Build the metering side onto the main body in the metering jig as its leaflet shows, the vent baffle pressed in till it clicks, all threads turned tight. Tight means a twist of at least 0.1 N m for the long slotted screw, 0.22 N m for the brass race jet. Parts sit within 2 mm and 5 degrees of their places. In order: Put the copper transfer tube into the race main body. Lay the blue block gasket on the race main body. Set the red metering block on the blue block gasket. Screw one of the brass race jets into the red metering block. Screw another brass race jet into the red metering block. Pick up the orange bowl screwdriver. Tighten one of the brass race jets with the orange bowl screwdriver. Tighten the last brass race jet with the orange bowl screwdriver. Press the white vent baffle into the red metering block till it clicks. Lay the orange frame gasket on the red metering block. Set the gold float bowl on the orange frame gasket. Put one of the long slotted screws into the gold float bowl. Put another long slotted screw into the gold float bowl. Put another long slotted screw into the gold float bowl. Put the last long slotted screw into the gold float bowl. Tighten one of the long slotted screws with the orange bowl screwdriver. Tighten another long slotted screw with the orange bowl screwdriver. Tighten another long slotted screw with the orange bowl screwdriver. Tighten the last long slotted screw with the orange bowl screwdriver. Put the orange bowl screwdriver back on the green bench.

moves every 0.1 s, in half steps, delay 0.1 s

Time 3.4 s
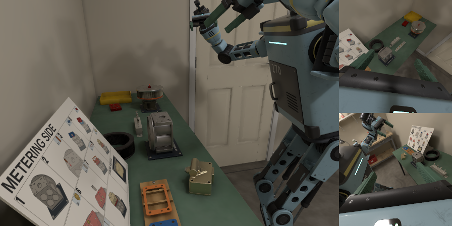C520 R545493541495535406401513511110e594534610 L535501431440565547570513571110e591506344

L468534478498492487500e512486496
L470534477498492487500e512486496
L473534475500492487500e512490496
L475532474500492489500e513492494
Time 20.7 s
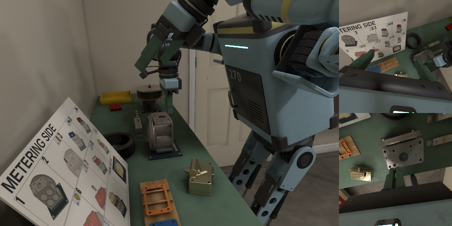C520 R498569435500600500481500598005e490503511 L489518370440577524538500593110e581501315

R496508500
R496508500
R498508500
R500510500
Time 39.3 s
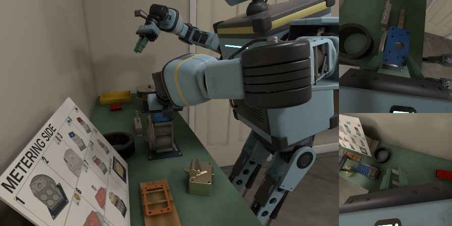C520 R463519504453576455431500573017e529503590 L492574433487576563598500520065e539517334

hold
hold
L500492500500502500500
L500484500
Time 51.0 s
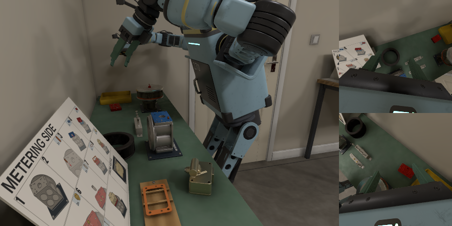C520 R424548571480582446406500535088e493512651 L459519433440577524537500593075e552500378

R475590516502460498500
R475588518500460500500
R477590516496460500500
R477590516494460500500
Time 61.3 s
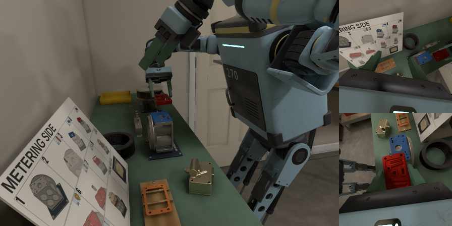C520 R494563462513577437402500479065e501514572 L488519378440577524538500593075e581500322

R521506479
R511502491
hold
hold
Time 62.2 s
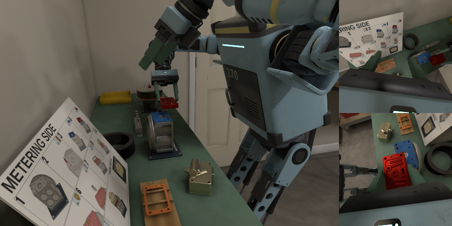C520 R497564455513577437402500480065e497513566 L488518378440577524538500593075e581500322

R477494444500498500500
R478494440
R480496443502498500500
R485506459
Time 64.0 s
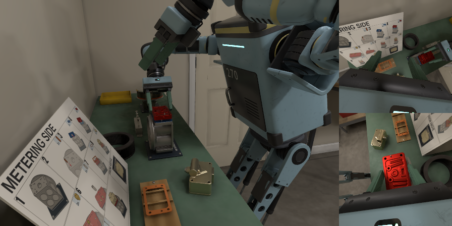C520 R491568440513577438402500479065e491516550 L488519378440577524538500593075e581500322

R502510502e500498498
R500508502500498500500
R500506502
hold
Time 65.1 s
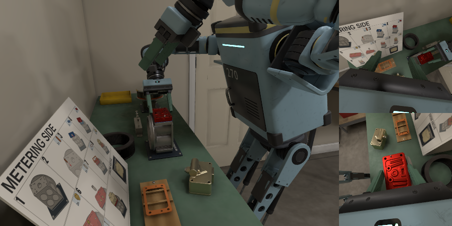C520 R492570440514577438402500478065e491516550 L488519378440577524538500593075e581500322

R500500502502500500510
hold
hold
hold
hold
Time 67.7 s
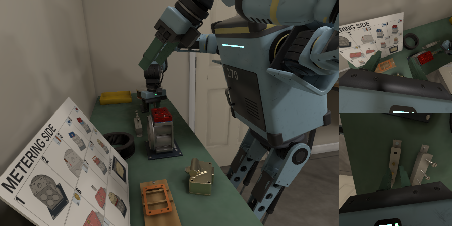C520 R481597491500600499417500444022e496514563 L488519378440577524538500593075e581500322

R500514504
hold
hold
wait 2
R504510496
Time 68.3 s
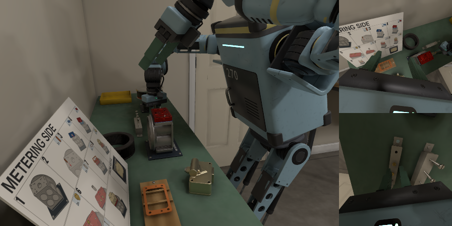C520 R481599492500600499418499443022e495514562 L488519378440577524538500593075e581500322

R506520494502500500500
R508526495
R504524494
R502520498
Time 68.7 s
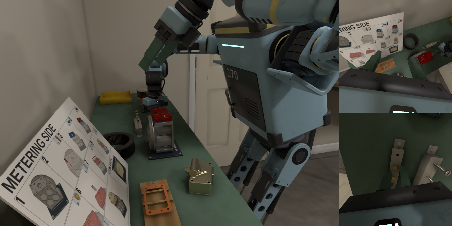C520 R483603490500600500418500443022e494517560 L488519378440577524538500593075e581500322

R500514500
R500510500
hold
R500502500
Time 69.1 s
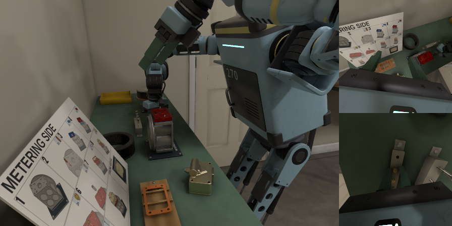C520 R483606490500600500418500443022e494518560 L488519378440577524538500593075e581500322

hold
hold
hold
R500500500500500500478
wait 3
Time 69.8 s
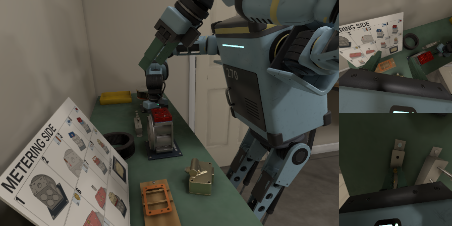C520 R483606490500600500418500443010e494518560 L488519378440577524538500593075e581500322

R500492500
R500476500
R502450494500490500500
R505424482500474500500e500454496
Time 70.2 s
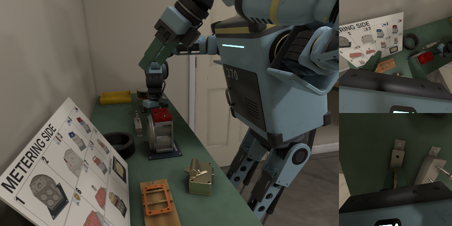C520 R483602490500600500418500443010e495516561 L488519378440577524538500593075e581500322

R506406472500462498500
R506402466500456498500
R510408463500454498500
R511408457500450500500
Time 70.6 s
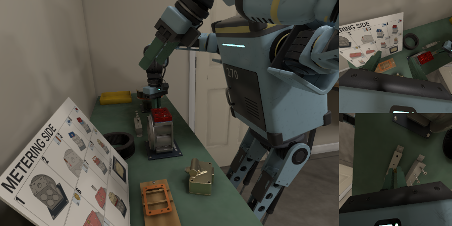C520 R484582484500600500438500422010e494505558 L488519378440577524538500593075e581500322

R511414447500446500500e493456457
R514420437500442498500e491458447
R517430427500438498500e490466437
R519442419498434500500e490472427
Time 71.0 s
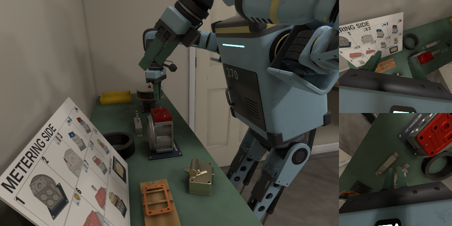C520 R487564472500600501476501403010e492496547 L488519378440577524538500593075e581500322

R522460411498428500500
R522474405498424500500
R522494405500420500500
R522510411500416500500
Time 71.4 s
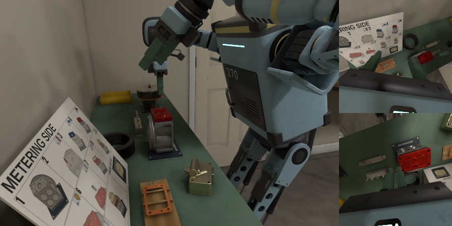C520 R492556453500600500530500405010e490495528 L488519378440577524538500593075e581500322

R519524427498422500500
R513532447498432502500
R508530464498448502500e500518464
R505522478500466500500e501510478
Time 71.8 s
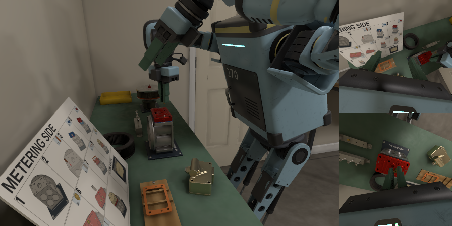C520 R495562438500600500576500435010e490501515 L488519378440577524538500593075e581500322

R503512488500480500500e501506488
hold
hold
hold
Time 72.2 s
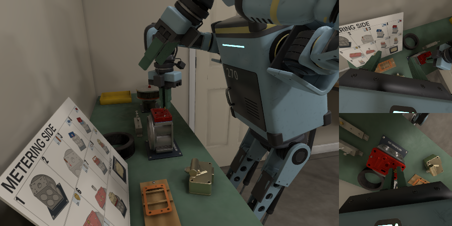C520 R496564436500600500583500445010e490501513 L488519378440577524538500593075e581500322

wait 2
R500502502
R500506504
R502510506
R502510506
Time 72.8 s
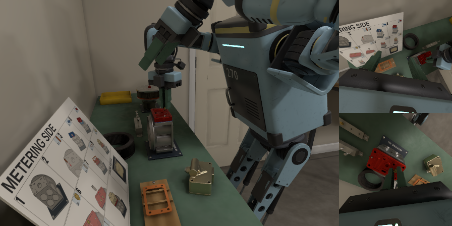C520 R496565437500600500583500445010e490502514 L488519378440577524538500593075e581500322

R502510506
R502510506
R500510504
R500510504
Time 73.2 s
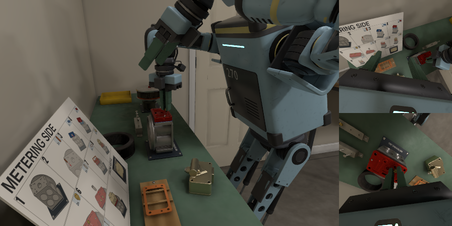C520 R496567438500600500583500445010e489503515 L488519378440577524538500593075e581500322

R500510502
R500510500
R500510500
R500512500
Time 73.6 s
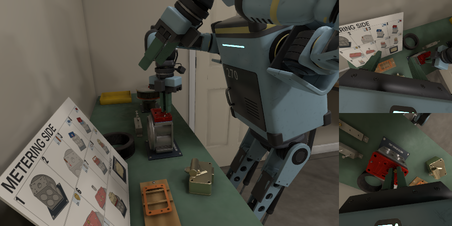C520 R496569438500600500583500445010e489504515 L488519378440577524538500593075e581500322

R500500500
hold
hold
hold
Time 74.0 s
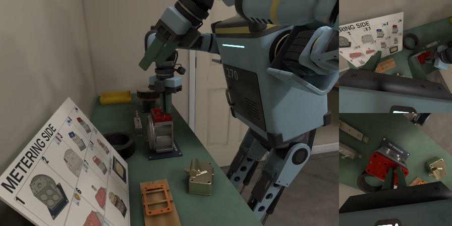C520 R496569438500600500583500445010e489504515 L488519378440577524538500593075e581500322

hold
hold
R500500500500546500500
R500500500500594500500
R500500500500610500500
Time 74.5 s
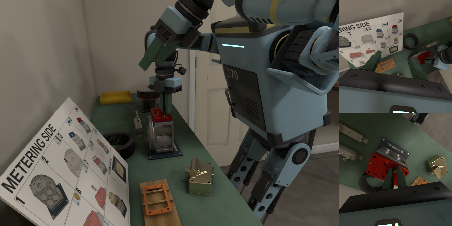C520 R496569438500600500568500427010e489504515 L488519378440577524538500593075e581500322

R498500500500612500500e502484498
R498498500500612500500
R500498500500612500500
R500498500500612500500
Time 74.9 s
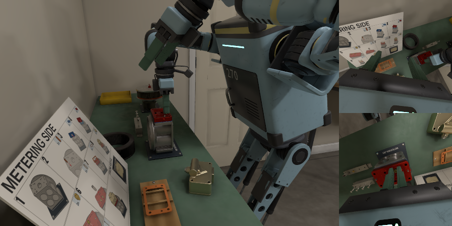C520 R496569438500600500491500400010e490501515 L488519378440577524538500593075e580500322

R500500500500612500500
R500500502500612500500e506478494
R500498502500612500500
R500498500500612500500
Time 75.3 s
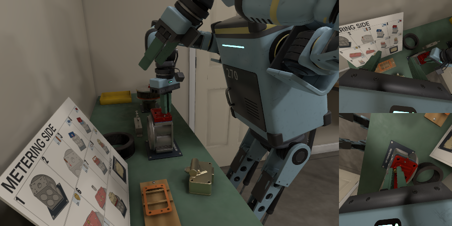C520 R496569438500600499419499441010e491497514 L488518378440577524538500593075e581500322

R500500500500612498500
R500498500500612500500
R500498500500612500500e506478494
R502498500500612500500
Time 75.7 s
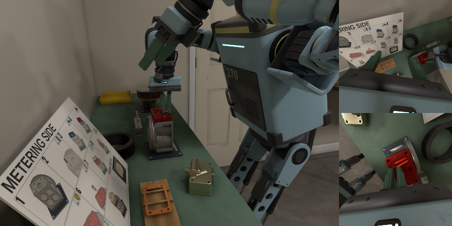C520 R496569438500600499402500521009e491494513 L488519378440577524538500593075e581500322

R500498500500612498500
R500498500500612498500e510472495
R500498500500612500500
R502498500500612500500
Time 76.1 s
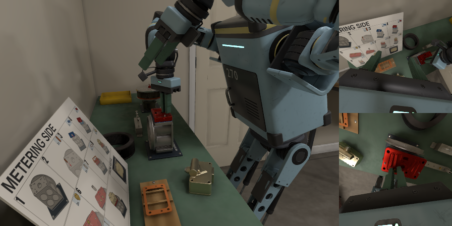C520 R496569439500600499451501587009e493488512 L488518378440577524538500593075e581500322

R502500498500612498500
R500498498500612498500
R500496498500612500500
R502496498500612500500
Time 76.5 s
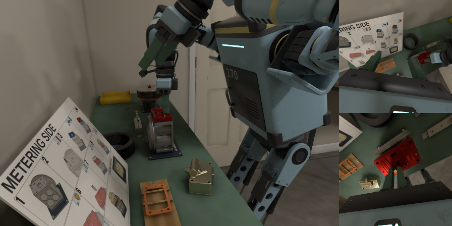C520 R496570439500600500532500595009e496484510 L488519378440577524538500593075e581500322

R502498498500604498500e517470487
R500498496500566498500
hold
hold
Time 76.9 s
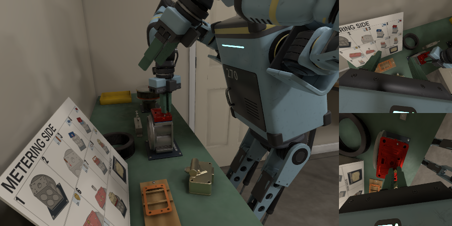C520 R496570439500600501581499559010e498480507 L488519378440577524538500593075e580500322

hold
R500500500500500500500
hold
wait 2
R500498500500500500510
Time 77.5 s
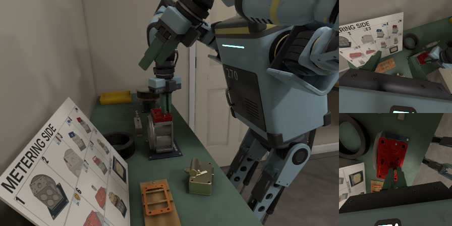C520 R496570439500600501581499559010e498480507 L488519378440577524538500593075e580500322

hold
R500500500
hold
R500500500500496500500
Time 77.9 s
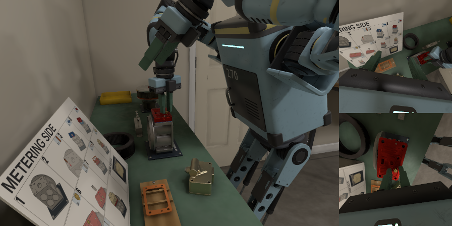C520 R496570439500600501581499559020e498480507 L488519378440577524538500593075e580500322

R500500498498460500500
R502498498498416502500
R502500500498394502500
R500500500500390500500
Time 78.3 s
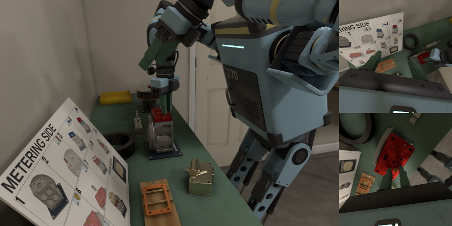C520 R496569438500600499541501591020e496483510 L488519378440577524538500593075e580500322

R500500502500388500500
R500500502500388502500
R500500502500388502500e492520507
R500502500500388500500
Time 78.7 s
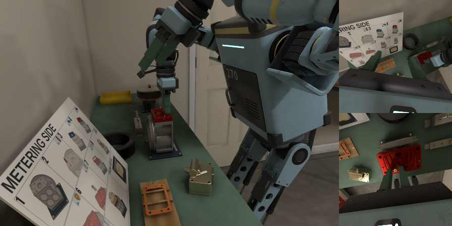C520 R496569439500600500459500591020e493489512 L488519378440577524538500593075e581500322

R500500500500388500500
R500502502500390500500
R500500500500388502500
R500500500500388502500e496512502
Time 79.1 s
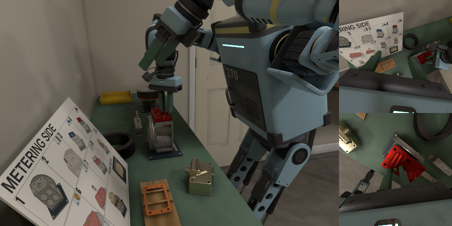C520 R496569439500600500405500530020e491494514 L488519378440577524538500593075e581500322

R500500500500388500500
R498500500500388500500
R498500500500388500500
R500502500500388500500
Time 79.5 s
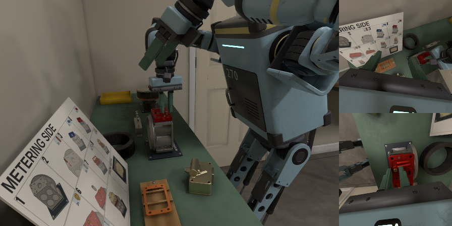C520 R496569439500600500414500449020e490498515 L488519378440577524538500593075e580500322

R500502500500388500500e498510502
R500500500500388500500
R500498500500388500500
R500502500500388500500
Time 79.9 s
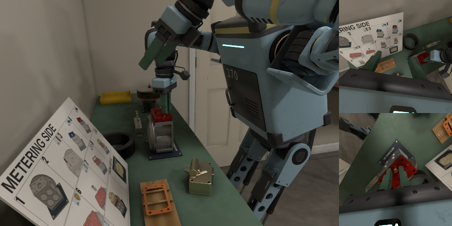C520 R496569438500600500481500402020e490501515 L488519378440577524538500593075e581500322

R500502500500388502500
R500500500500388500500
R500500500500388500500e498506500
R500500500500390500480
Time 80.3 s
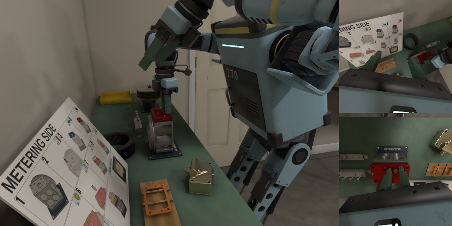C520 R496569438500600500561500420020e489504515 L488519378440577524538500593075e580500322

R500500500500426500500
R500500500500470500500
hold
R500500500500504500500
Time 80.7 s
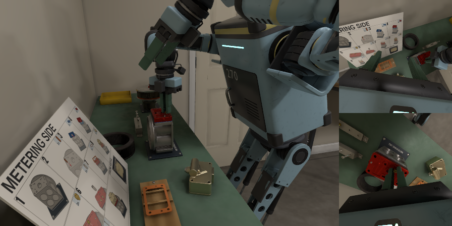C520 R496569438500600500584500445010e489505515 L488518378440577524538500593075e580501322

R500500500500538500500
R500500500500582500500
R500500500500606500500e502488498
R498500500500612500500
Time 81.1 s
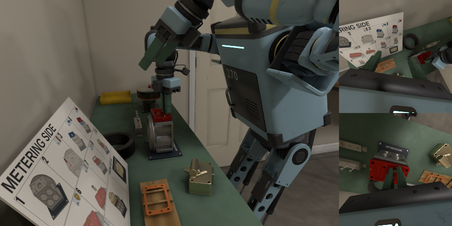C520 R496569438500600500546500411010e489504515 L488519378440577524538500593075e580501322

R498498500500612500500
R500498500500612500500e504484498
R500498500500612500500
R500498502500612500500
